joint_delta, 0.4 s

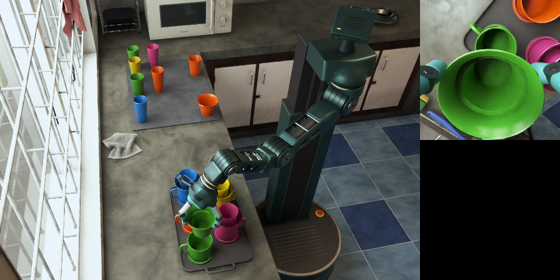R joints 62 73 50 -11 -82 -166, 370 -587 251, 1 -5 -100, -20 98 -5, 90, tips 0 -57 152, 44 26 152, -45 26 152. Torso joints 598. Base. Camera 1160 -746 1375, -70 16 -69, 21 98 1

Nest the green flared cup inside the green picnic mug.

R506487508504506496485t500508499i488490498m512489498 B500500500
